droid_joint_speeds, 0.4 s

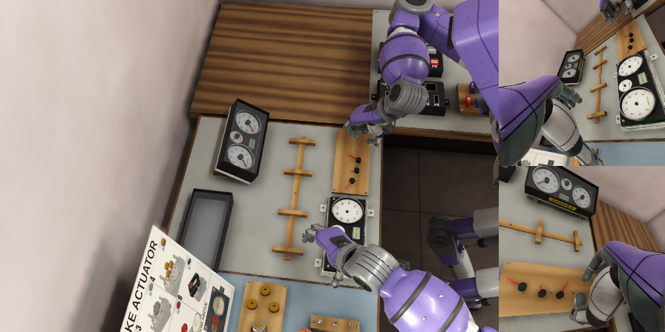R joints 138 39 -96 137 -109 102 -58, 427 -101 845, -10 4 -99, 89 -44 -11, 11, tips 18 28 106, 18 66 108, 6 43 74, -10 41 66. L joints 107 88 -59 117 109 -57 -38, 484 293 902, 26 0 -97, -49 86 -13, 95, tips 15 8 124, 21 -102 126, 4 -102 125, -12 -103 122. Torso joints 256. Camera 472 863 1996, 17 -58 -80, -98 -20 -6

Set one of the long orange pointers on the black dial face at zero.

[0.00, 0.00, 0.00, 0.00, 0.00, 0.00, 0.00, 0.88, 0.000, 0.000, 0.000, 0.000, 0.000, 0.000, 0.000, 0.000, 0.000, 0.000, 0.000, 0.000, 0.02, -0.17, 0.12, -0.67, 0.58, -0.61, -1.17, 0.01, 0.000, 0.000, 0.000, 0.000, 0.000, 0.000, 0.000, 0.000, 0.000, 0.000, 0.000, 0.000, 0.000]
